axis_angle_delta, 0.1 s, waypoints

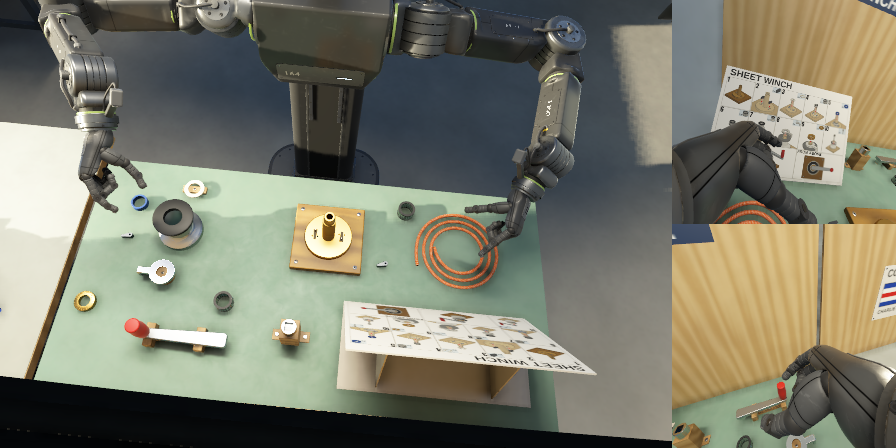R 500 -302 1104, 41 60 -69, 82 -57 -1, 32, tips 13 9 105, 13 70 105, 5 36 62, -9 34 56, -18 33 50. L 447 352 981, 21 -79 -57, -97 -26 0, 60, tips 13 11 103, 13 -88 104, 5 -37 62, -8 -33 56, -18 -33 50. Camera 840 64 1819, -41 0 -91, -9 100 4

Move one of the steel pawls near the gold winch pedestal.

right position: -0.8 -9.1 -12.8; rotation: -0.24 0.24 -0.94 22.5; gripper: 2.5; thumb: 0.0 0.4 0.0; index: 0.0 -0.6 0.0; middle: 0.0 0.0 0.0; ring: 0.1 0.0 0.0; little: 0.0 0.0 0.0
left position: 0.1 0.0 0.0; rotation: 0.00 -0.21 0.98 0.2; gripper: 6.1; thumb: 0.0 0.0 0.0; index: 0.1 -0.1 0.0; middle: 0.0 0.0 0.1; ring: 0.0 0.0 0.0; little: 0.0 0.0 0.1
